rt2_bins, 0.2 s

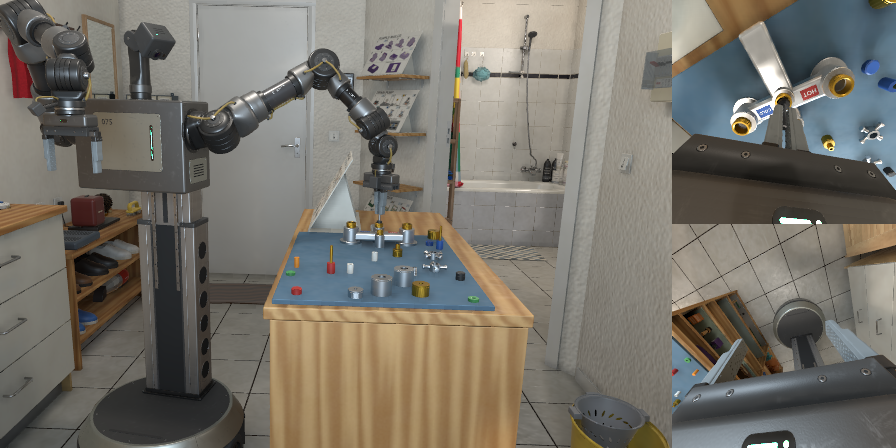R 453 61 1144, 0 0 -100, 0 -100 0, 110. L -126 722 976, 0 0 -100, 47 88 0, 6. Base. Camera 1558 907 1292, -96 -19 -21, -20 98 3

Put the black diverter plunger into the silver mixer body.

0 128 128 128 128 128 128 0 128 128 124 128 128 128 255 128 128 128
